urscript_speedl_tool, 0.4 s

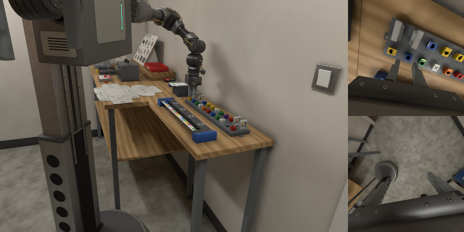R -160 32 310, 0 100 0, -24 0 -97, 110. L 122 414 1377, -1 100 0, 50 0 -87, 32. Base. Camera 479, 1 37 93, 100 -3 0

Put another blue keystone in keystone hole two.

speedl(in_tool([0.000, 0.000, 0.000, 0.00, 0.00, 0.00]), a=5) # right
rq_move(0) # right
speedl(in_tool([0.025, 0.004, 0.009, 0.00, 0.01, 0.26]), a=5) # left
rq_move(180) # left
set_base([0.000, 0.000, 0.000])
